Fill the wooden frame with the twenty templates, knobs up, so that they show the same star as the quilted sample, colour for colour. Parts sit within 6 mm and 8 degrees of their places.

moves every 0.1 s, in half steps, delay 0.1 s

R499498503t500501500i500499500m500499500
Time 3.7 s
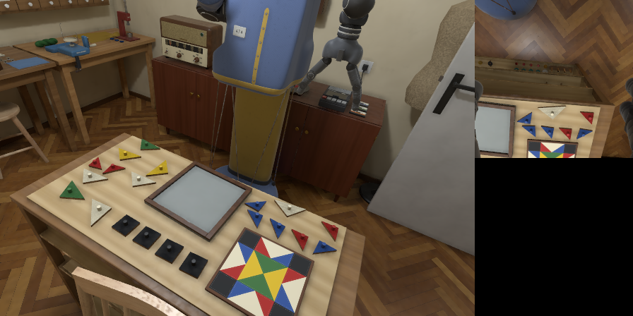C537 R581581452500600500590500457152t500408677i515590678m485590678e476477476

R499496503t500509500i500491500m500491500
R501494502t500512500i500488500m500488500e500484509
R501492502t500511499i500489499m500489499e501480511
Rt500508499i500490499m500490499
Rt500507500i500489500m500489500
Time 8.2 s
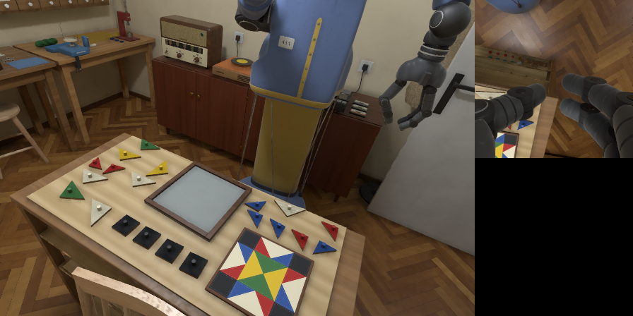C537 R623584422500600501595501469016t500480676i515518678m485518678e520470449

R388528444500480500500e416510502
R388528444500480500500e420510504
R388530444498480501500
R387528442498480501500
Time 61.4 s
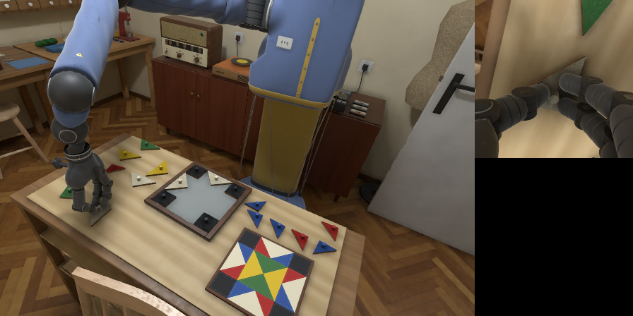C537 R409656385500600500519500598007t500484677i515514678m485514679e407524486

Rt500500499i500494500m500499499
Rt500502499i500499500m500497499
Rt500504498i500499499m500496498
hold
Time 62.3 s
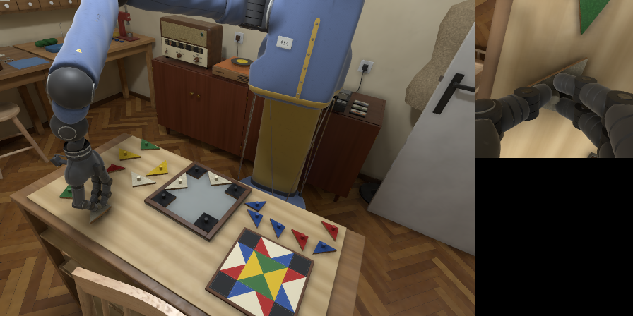C537 R409652385500600500519500598002t500486677i515509677m485513679e407523487

R548456503500486500500
R572464505500480500500
R599472504500470500500e518476483
R617482503500464500500e525476475
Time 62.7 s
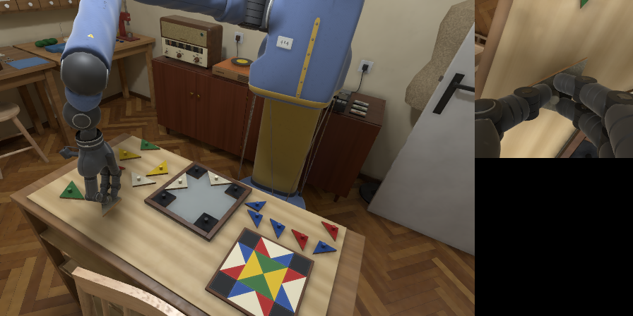C537 R420644386500600499507501600002t500486677i515509677m485513679e408517488

R628490503503462501500
R630494507502460499500
R630498507500460500500
R624500508500462500500
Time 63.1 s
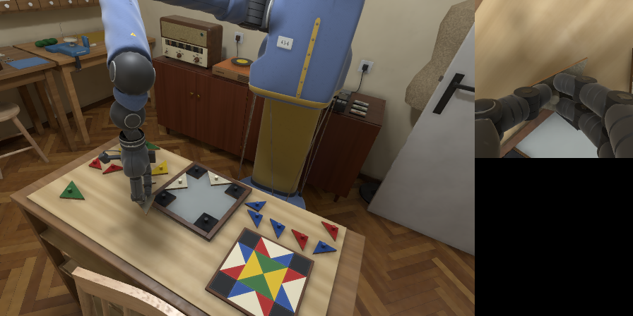C537 R447643387500600500478500597002t500486677i515509677m485513679e413512482

R613504505501466497500e536496459
R594510504501472497500
R565516502500480500500
R540522502500488500500
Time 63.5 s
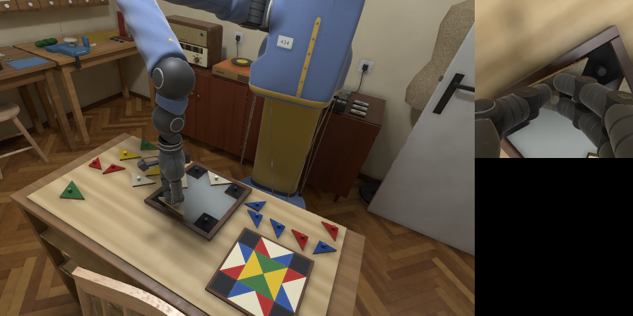C537 R469645388500600500456500590002t500486677i515509677m485513679e420510475

R517524502499494498500
R505522502
R503512501
hold
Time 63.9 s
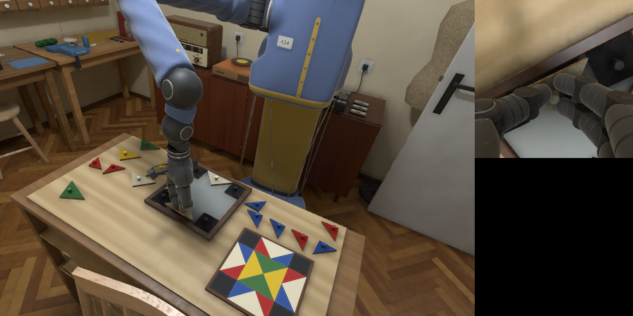C537 R472650388500600500452500588002t500486677i515509677m485513679e422513472

hold
hold
hold
R501498502
hold
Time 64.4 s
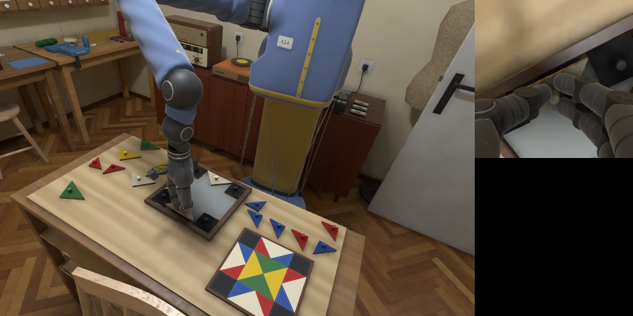C537 R472650388500600499452501588002t500486677i515509677m485513679e422514472

R499498503
hold
hold
hold
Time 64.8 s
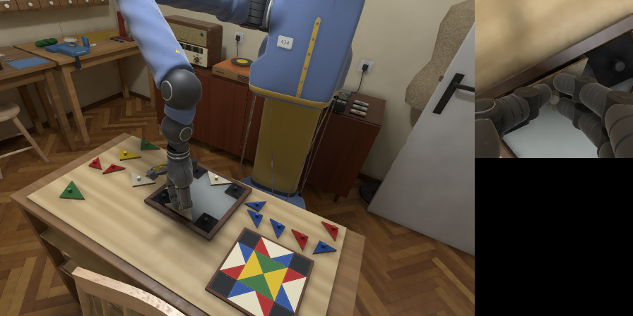C537 R472651388500600499452501588002t500486677i515509677m485513679e422514472

R504498500
R503500498500498500500
R504506500
R503510501
R503508501
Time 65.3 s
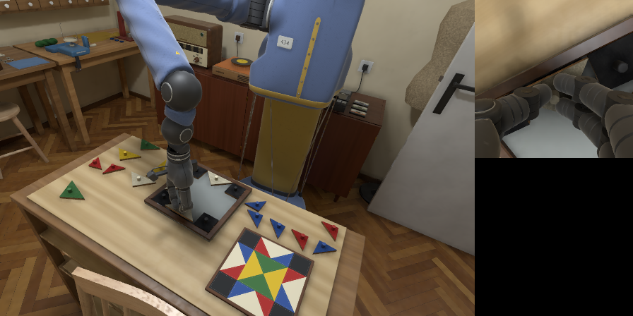C537 R472652388500600500452500588002t500486677i515509677m485513679e422514472

R502504499
R502502499
R500502500
R501502502
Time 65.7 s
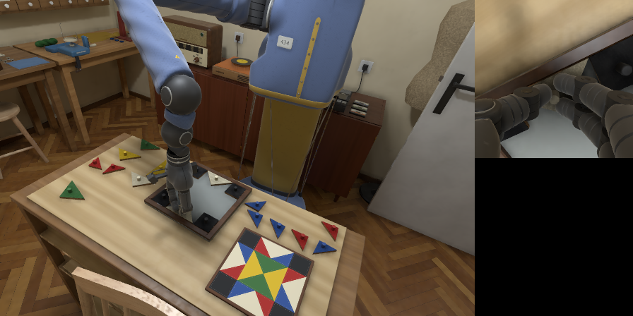C537 R472653387500600500452500588002t500486677i515509677m485513679e422516471

R503502501
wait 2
R503498501t500502499
Rt500501500m500499500
Rt500499500i500501500m500501500
R503496501t500498500i500503500m500502500
R503494501t500496500i500504500m500504500
R503492501t500495500i500505500m500505500
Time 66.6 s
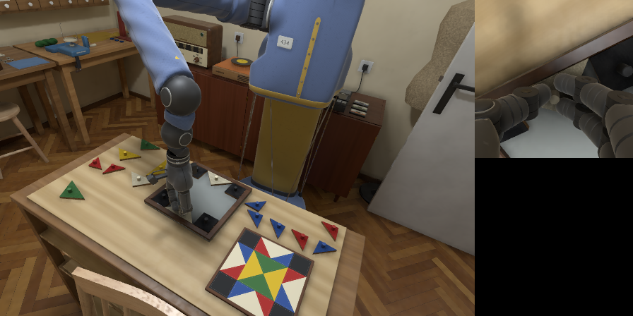C537 R472654387500600500452500588004t500485677i515510677m485514679e422516471

R503482501i500507501m500505500
R502472503m500503500
R495462507
R486460512i500502500
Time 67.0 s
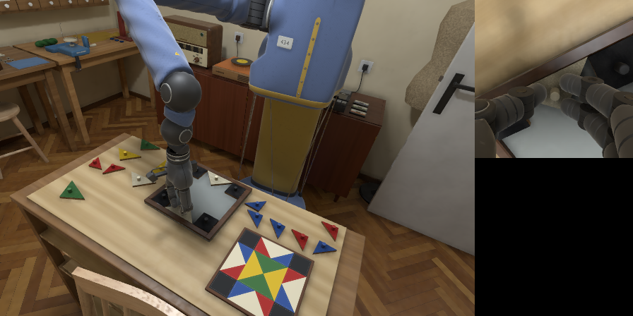C537 R472651387500600499452501588015t500480677i515516678m485519679e422514472

R470464524m500499500
R454476536e470482540
R435488551
R423494560
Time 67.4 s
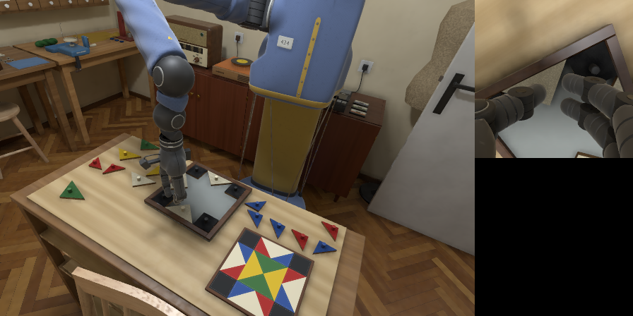C537 R465644392500600499452501587016t500480677i515518678m485519679e417510479

R414498567
R412500568
R414504567e447518576
R416508564e447536576
